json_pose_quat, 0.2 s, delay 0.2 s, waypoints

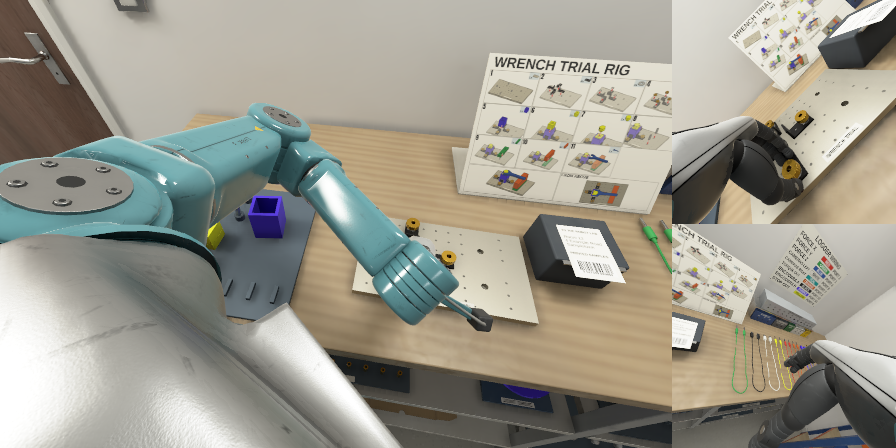R 537 -280 344, 1 1 -100, 100 0 1, 96, tips 15 -12 123, 21 106 124, 4 106 125. L 381 180 43, 6 3 -100, -83 -55 -6, 30, tips 15 -23 124, 23 -70 126, 7 -66 124. Base. Head 50 50. Camera 104 58 518, 42 49 -76, 76 -65 0
{"right": {"position": [0.537, -0.280, 0.344], "rotation": [0.000, -0.708, -0.706, -0.004], "gripper": 0.096, "thumb": [0.015, -0.012, 0.123], "index": [0.021, 0.106, 0.124], "middle": [0.004, 0.106, 0.125]}, "left": {"position": [0.381, 0.180, 0.043], "rotation": [0.026, -0.881, 0.472, -0.020], "gripper": 0.030, "thumb": [0.015, -0.023, 0.124], "index": [0.023, -0.070, 0.126], "middle": [0.007, -0.066, 0.124]}, "base": [0.000, 0.000, 0.000], "head": [0.868, 0.867]}

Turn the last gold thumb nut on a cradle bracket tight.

{"right": {"position": [0.537, -0.279, 0.345], "rotation": [0.000, -0.707, -0.707, -0.003]}, "left": {"position": [0.381, 0.183, 0.038], "rotation": [0.024, -0.873, 0.487, -0.014], "gripper": 0.023, "thumb": [0.015, -0.028, 0.124], "index": [0.023, -0.063, 0.126], "middle": [0.007, -0.069, 0.125]}, "head": [0.866, 0.866]}
